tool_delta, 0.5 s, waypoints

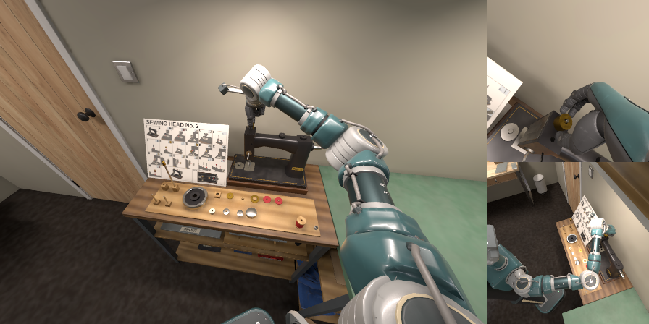R 31 356 603, 0 100 0, 10 0 100, 30, tips 14 23 125, 25 67 126, 6 69 126, -9 41 58, -22 41 53. Base. Head -21 44. Camera 654, 0 69 72, 100 0 0

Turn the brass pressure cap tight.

R502500500500500388503t500500500i500505500m500502500r499500505l501498505 B500500500
